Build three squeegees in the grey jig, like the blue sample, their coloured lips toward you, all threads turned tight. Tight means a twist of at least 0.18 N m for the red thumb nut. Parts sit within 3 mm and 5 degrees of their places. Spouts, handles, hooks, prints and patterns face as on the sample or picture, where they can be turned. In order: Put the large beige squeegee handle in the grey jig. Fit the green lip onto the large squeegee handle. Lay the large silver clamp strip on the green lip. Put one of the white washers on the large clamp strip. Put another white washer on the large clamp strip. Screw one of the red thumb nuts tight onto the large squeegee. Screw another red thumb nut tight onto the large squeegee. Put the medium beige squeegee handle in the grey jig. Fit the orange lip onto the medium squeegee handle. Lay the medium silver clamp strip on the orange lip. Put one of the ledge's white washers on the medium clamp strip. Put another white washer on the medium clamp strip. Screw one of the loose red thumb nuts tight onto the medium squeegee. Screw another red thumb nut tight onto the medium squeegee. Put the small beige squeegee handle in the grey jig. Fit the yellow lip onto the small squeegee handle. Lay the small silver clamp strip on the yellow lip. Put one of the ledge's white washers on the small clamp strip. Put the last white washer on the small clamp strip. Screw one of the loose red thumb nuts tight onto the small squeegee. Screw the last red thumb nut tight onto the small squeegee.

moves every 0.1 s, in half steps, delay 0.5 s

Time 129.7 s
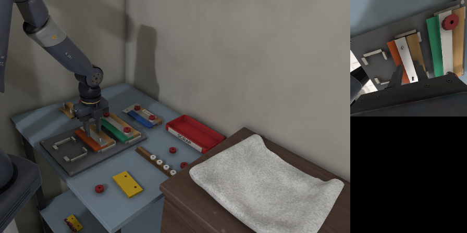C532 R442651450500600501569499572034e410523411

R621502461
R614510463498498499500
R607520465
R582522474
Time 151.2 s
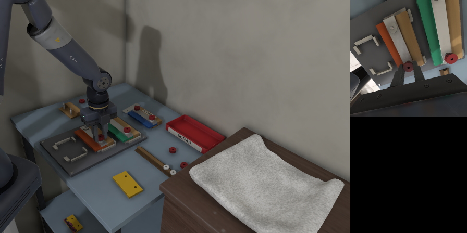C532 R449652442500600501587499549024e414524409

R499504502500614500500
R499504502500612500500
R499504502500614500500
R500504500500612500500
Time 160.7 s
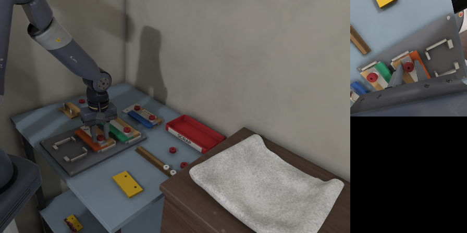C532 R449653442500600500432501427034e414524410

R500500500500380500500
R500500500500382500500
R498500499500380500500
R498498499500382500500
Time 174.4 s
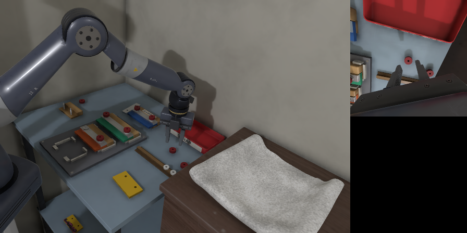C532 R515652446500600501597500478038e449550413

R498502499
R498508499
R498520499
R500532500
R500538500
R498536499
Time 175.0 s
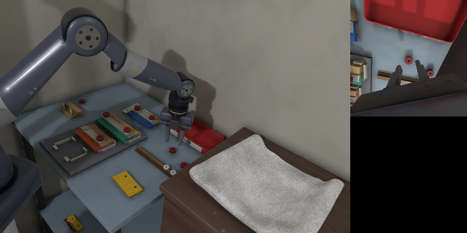C532 R515653446500600501597500478038e449550413

R497524500
R497514500500500500462
hold
hold
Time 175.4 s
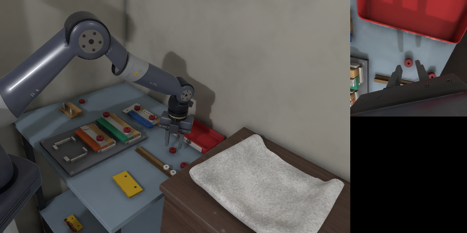C532 R515659446500600501597500478038e451554414

hold
hold
hold
R498496499
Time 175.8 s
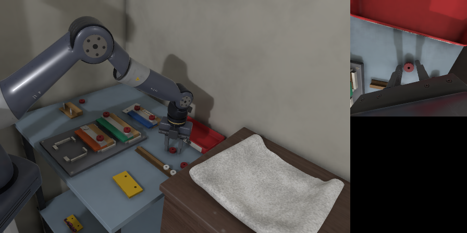C532 R515663446500600501597500478028e452555415

R498490499
R496476499500498500500
R480450502500482500500
R457430506500462500500
R423428510500434500500
R396442515500408500500
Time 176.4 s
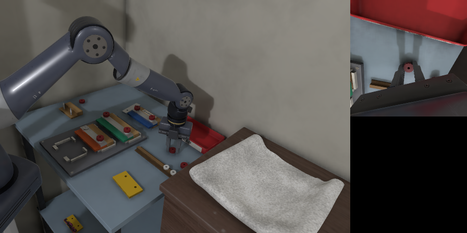C532 R515662446500600501597500478025e452555415

R382468516500396500500
R378488518500392500500
R380498519500390500500
R378500518500388500500
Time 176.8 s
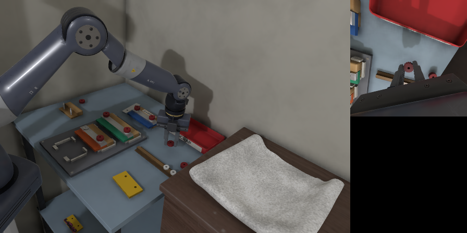C532 R508651447500600501600500498025e443544413

R379500517499390502500
R379498517499390502500
R378498518502388501500
R380500519502390501500
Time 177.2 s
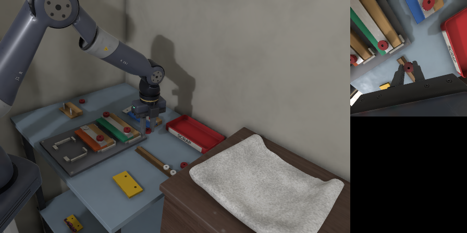C532 R483646451501600501573499568025e428532413

R389506517499398502500
R399512514499408502500
R431510509502436501500
R465504505502464501500
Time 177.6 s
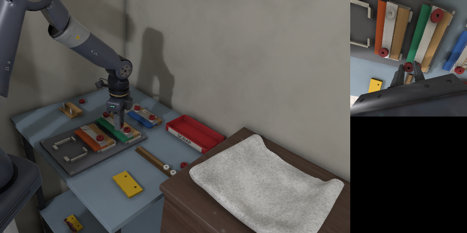C532 R457646455501600500498500600025e414525413

R489500501
hold
R500500500500500500500
hold
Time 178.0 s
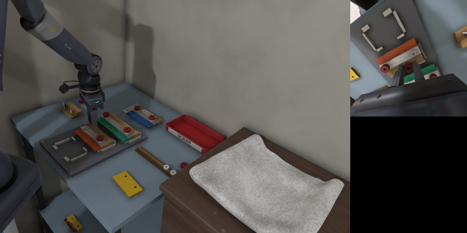C532 R434647459501600500433500574025e404523414

hold
hold
R501500498
hold
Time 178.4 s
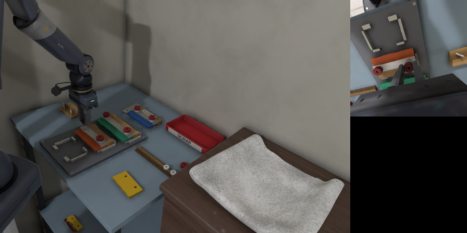C532 R431648459500600500426500567025e404523414

R501500498
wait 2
R501502498
R500504497
R500510497
R498512499
R500514500
R498514499
R500512497
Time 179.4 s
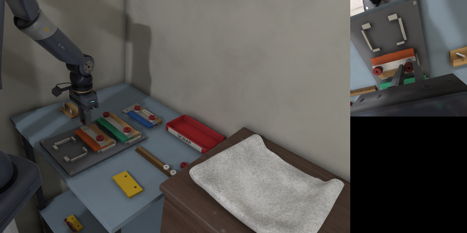C532 R432648459500600500426500567025e404523415

R501506498500504500500
R501504498500528500500
R500504500500558500500
R500504500500584500500
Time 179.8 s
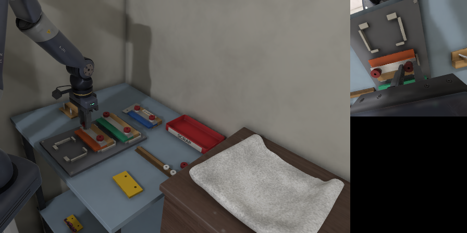C532 R431652459500600500426500567025e406524417

R500504500500602500500
R500504500500612500500
R500504500500612500500
R502504501500612500500
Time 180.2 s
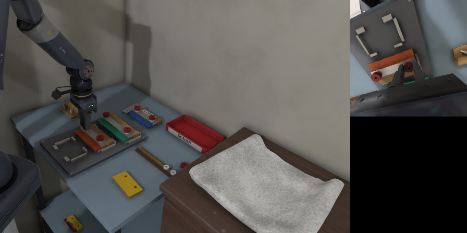C532 R431652459500600500442500581025e406524417

R503504500500614500500
R503504500500612500500
R503504500500616500500
R503504500500614500500
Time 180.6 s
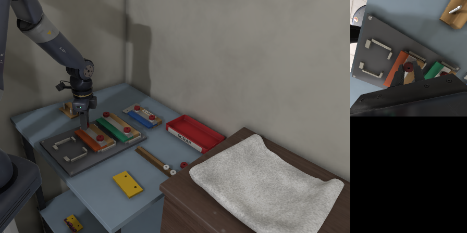C532 R431652459500600500516500599025e406524417

R503504500500614500500
R503504500500614500500
R503504500500612500500
R501504498500612500500
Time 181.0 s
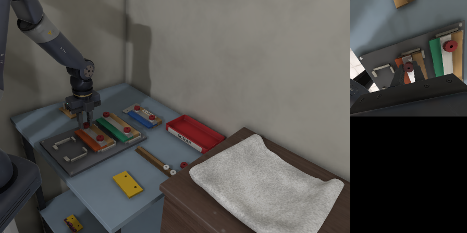C532 R431652459500600500584500555025e406524417

R501504498500614500500
R501504498500614500500
R501504498500612500500
R501504498500612500500
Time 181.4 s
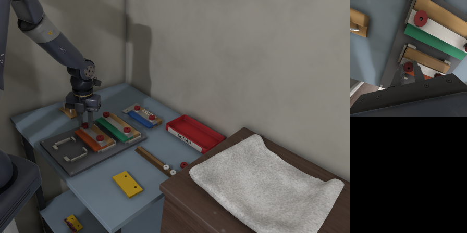C532 R432652459500600500597500474025e406524417

R501504498500614500500
R501504498500614500500
R501502498500614500500
R501502498500614500500
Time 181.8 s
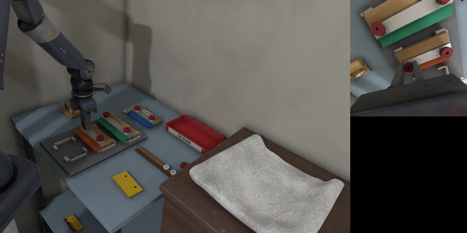C532 R432652459500600501547501412025e406524417

R501502498500612500500
R501502498500614500500
R501502498500614500500
R501502498500612500500
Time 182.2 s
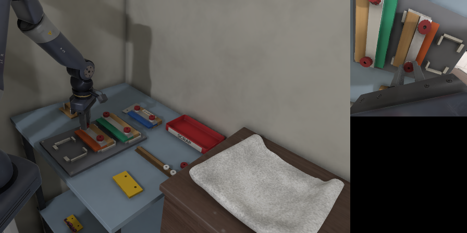C532 R432652459500600501465501406025e406524417

R501502498500610500500
R500502500500594500500
R500502500500576500500
R501502498500544500500
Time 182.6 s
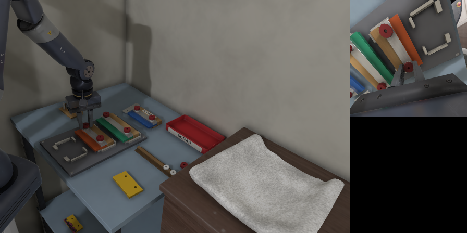C532 R432652459500600501407500463025e406524417

hold
hold
hold
R501502498500500500510
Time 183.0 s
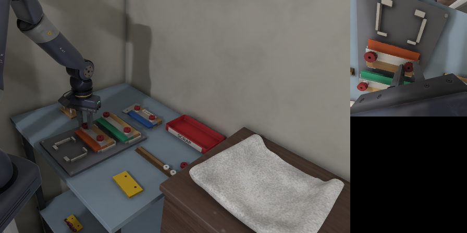C532 R431652459500600501405500531025e406524417

R501502498500500500509
hold
hold
R500500500500476500500
R500500500500434500500
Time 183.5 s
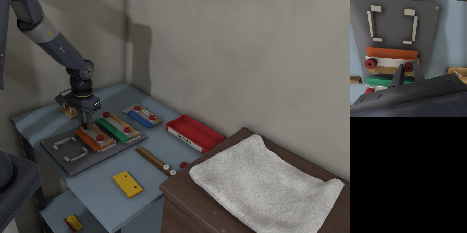C532 R431652459500600501407500537025e406524417

R500498500500402500500
R500498500500386500500
R500498500500382500500
R500500500500380500500
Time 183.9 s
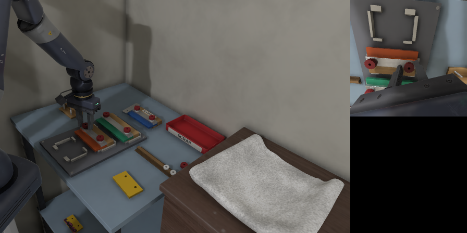C532 R432653459500600501406500535034e406525417

R501500498500380500500
R501500498500378500500
R498498499500380500500
R498498499500380500500
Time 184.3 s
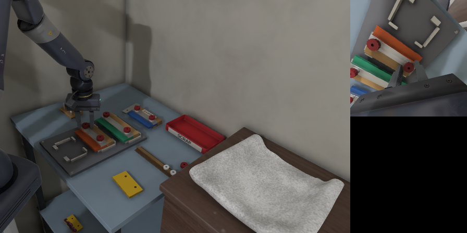C532 R432652459500600501407501464034e406524417

R500500500500382500500
R501500498500384500500
R500500500500380500500
R500500500500380500500
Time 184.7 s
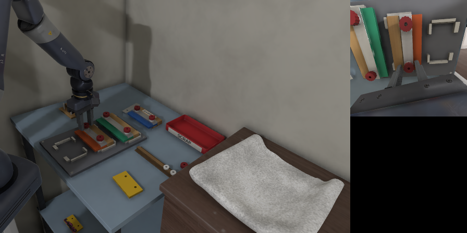C532 R432652459500600501470501404034e406524417

R500500500500380500500
R501498498500380500500
R501498498500382500500
R501500498500380500500
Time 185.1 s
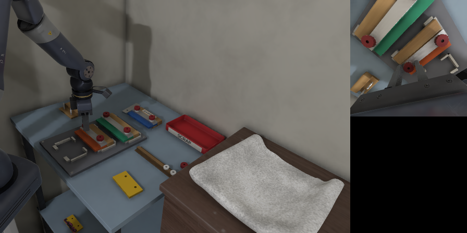C532 R432652459500600501555501416034e406524417

R498500499498380499500
R498500499500380500500
R500498500500384500500
R501498498500390500500
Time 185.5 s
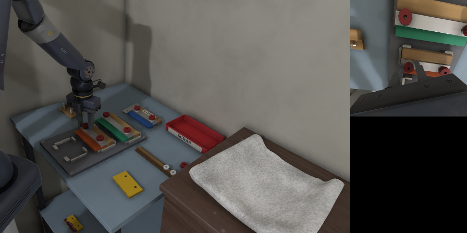C532 R432652459500600501599500490034e406524417

R500500500500416500466
R500500500500458500500
hold
hold
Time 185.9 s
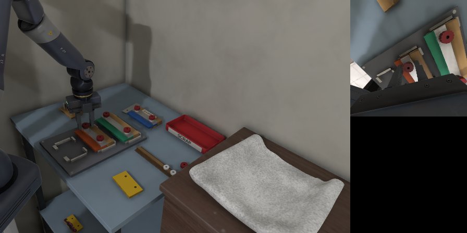C532 R432652459500600500570500571034e406525418

R500498500501520498500
R500498500501554498500
R500498500500584500500
R501498498500604500500
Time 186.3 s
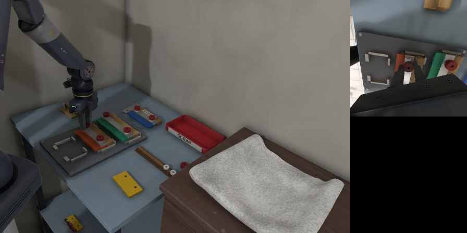C532 R432652459500600500528500596025e406525418

R501500498500616500500
R501500498501622498500
R500498500501622498500
R500498500500618500500
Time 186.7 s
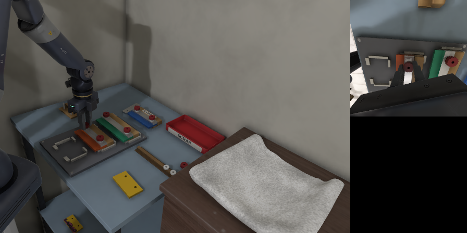C532 R432652459500600500552500585025e406525418

R500498500500618500500
R503498500500618500500
R503498500501620498500
R500498500500620497500
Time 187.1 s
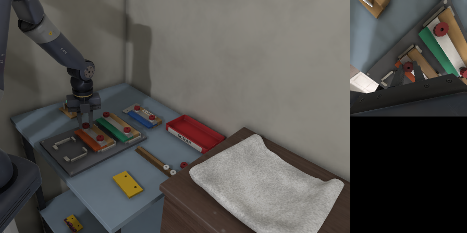C532 R432652459500600500599500515025e406525418

R500498500500620500500
R501498498500618500500
R501498498500620500500
R501500498500618500500
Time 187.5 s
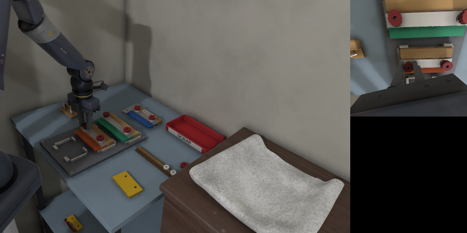C532 R432652459499600500575501434025e406525417

R501500498500618500500
R501500498500620500500
R501500498500618500500
R501500498500620500500
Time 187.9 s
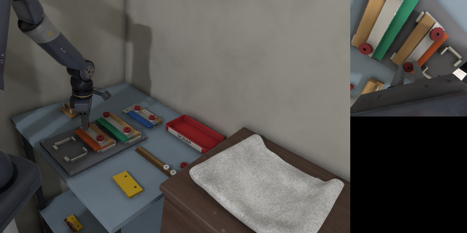C532 R431652459500600501495501400025e406525417

R501498498500610500500
R501498498500600500500
R501500498500570500500
R501500498500532500500
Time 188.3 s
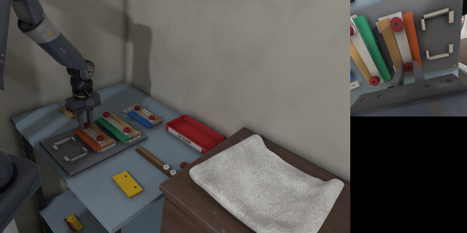C532 R432652459500600501419500441025e406525418

hold
R501498498500500500500
hold
hold
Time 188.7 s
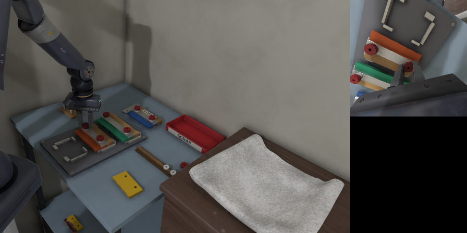C532 R432652459500600501401500514025e406525417

R501500498500500500510
R500500497500500500508
hold
hold
R500498500500476500500
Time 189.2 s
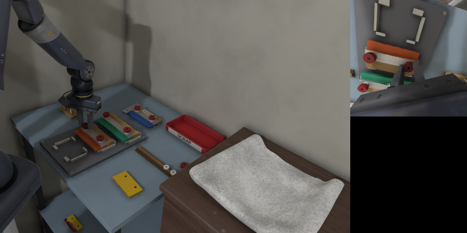C532 R432652459500600501402500522025e406525417

R500498500500432500500
R500500500500402500500
R501500498500388500500
R501500498500384500500
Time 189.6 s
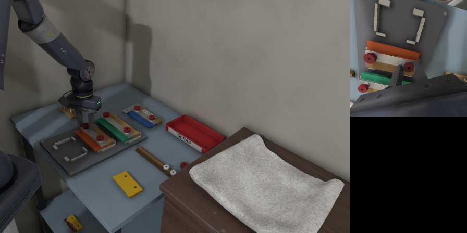C532 R432653459500600501402500522033e406525417

R498500499500380500500
R498500499500382500500
R500500500500382500500
R501500498500380500500
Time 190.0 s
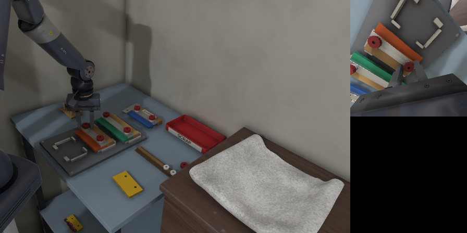C532 R432652459500600500409500459033e406525418

R501500498500380500500
R498498499500382500500
R498498499500380500500
R500500500500382500500
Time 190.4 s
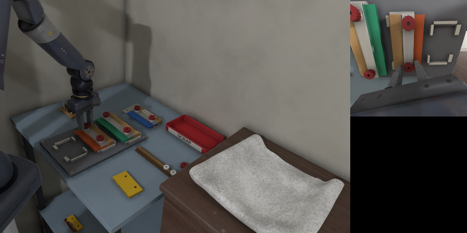C532 R432653459500600500474500404033e406525418

R501500498500382500500
R501500498500382500500
R501498498500380500500
R500498500500380500500
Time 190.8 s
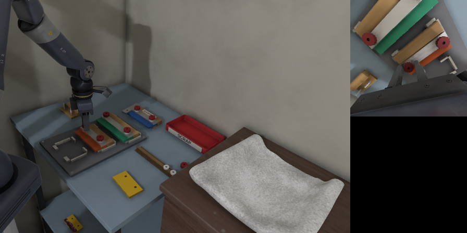C532 R432653459500600500559500419033e406525418

R498500499500380500500
R498500499500380500500
R500500500500382500500
R500498500500382500500
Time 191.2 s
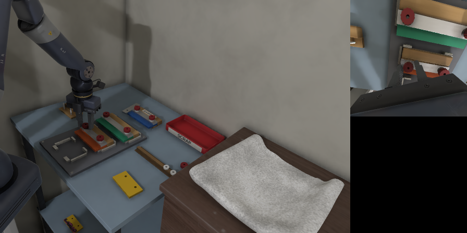C532 R432653459500600501600500495033e406525418

R501500498500388500500
R501500498500414500467
R501500498500458500500
R498498499
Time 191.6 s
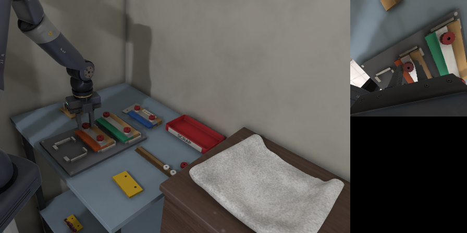C532 R432653459500600501567499574033e406525418

hold
hold
hold
R500498500500518500500
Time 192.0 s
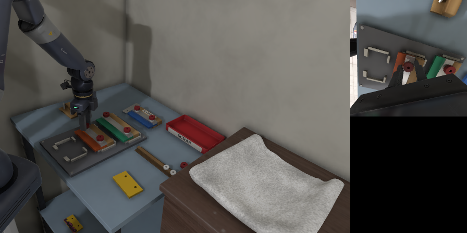C532 R432653459500600500513500599026e406525418

R501498498500552500500
R501498498500586500500
R501498498500606500500
R500498500500614500500
R500498500500618500500
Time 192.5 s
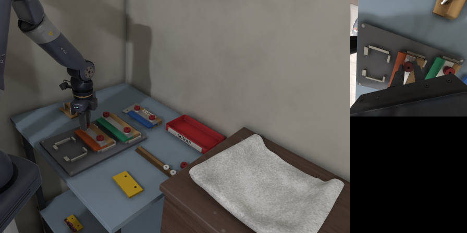C532 R432653459500600501515499599025e406525418

R500498500500618500500
R500498500500618500500
R500498500500620500500
R502498501500618500500
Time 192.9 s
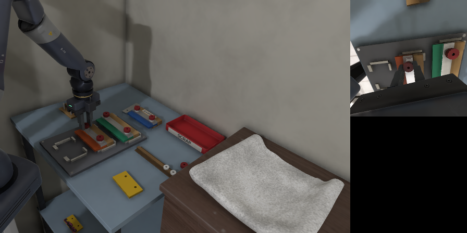C532 R432653459500600501572500569025e406525418

R502498501500618500500
R503498500501622498500
R503500500501622498500
R502498501500618500500
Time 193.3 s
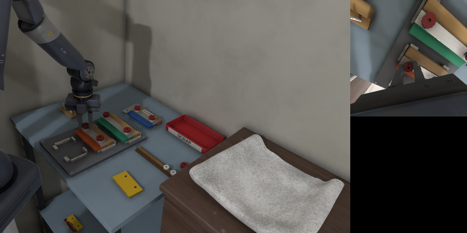C532 R432653459500600500599500488025e406525418

R503498500500620500500
R501498498501618498500
R501500498501618498500
R501500498500620500500
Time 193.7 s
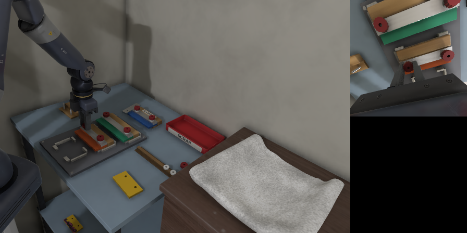C532 R431653459500600500553500415025e406525418

R501498498500620500500
R501498498500620500500
R501500498500612500500
R501500498500598500500
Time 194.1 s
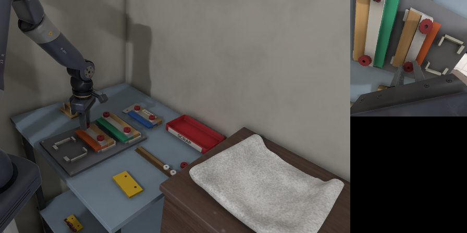C532 R431653459500600501468501405025e406525418

R500498497500570500500
R500498497500532500500
hold
hold
